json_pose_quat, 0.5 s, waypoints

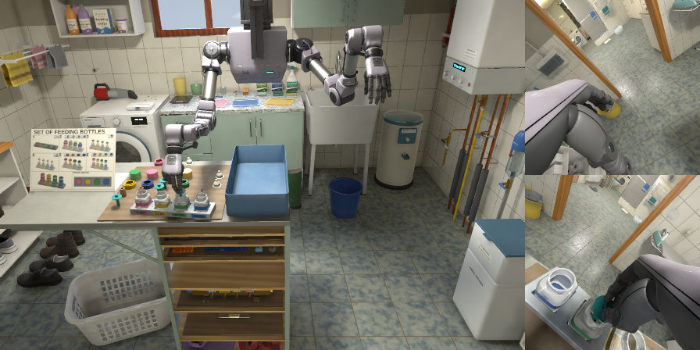R 645 -322 127, 0 0 -100, 100 0 0, 5, tips 15 34 124, 21 57 126, 5 53 124, -12 43 56, -28 40 51. L 593 425 471, 0 0 -100, -100 0 0, 96, tips 15 12 123, 26 -105 124, 5 -106 125, -16 -106 122, -40 -102 103. Base. Camera 1923 54 851, -88 -2 -47, -1 100 -3
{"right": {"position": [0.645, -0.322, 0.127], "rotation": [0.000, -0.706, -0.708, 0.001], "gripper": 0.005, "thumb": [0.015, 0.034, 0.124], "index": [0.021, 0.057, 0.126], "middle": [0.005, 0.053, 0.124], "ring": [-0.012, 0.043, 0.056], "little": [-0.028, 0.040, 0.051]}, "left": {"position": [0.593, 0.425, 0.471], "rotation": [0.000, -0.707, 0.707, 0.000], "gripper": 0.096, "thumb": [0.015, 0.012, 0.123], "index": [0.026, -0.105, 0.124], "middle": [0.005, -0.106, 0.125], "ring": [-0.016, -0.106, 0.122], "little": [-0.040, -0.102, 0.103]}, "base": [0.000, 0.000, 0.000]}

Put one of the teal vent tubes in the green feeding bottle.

{"right": {"position": [0.644, -0.322, 0.113], "rotation": [0.000, -0.709, -0.705, 0.001], "gripper": 0.000, "thumb": [0.017, 0.045, 0.121], "index": [0.020, 0.048, 0.122], "middle": [0.005, 0.052, 0.124], "little": [-0.027, 0.040, 0.051]}}
